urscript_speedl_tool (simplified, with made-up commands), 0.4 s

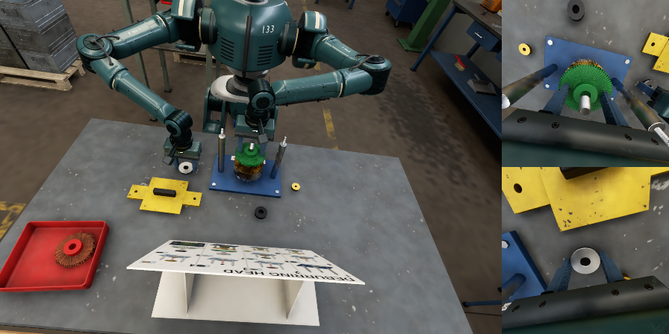R -152 699 537, 0 100 1, -100 0 7, 51. L 67 571 526, 0 100 -1, -100 0 6, 59. Base. Camera 713, 9 78 62, 99 -12 0

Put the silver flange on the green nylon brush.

right: speedl(in_tool([0.000, 0.000, -0.007, 0.00, 0.00, 0.00]), a=5)
right: rq_move(165)
left: speedl(in_tool([0.013, -0.002, -0.049, 0.00, 0.00, -0.10]), a=5)
left: rq_move(118)
set_base([0.000, 0.000, 0.000])
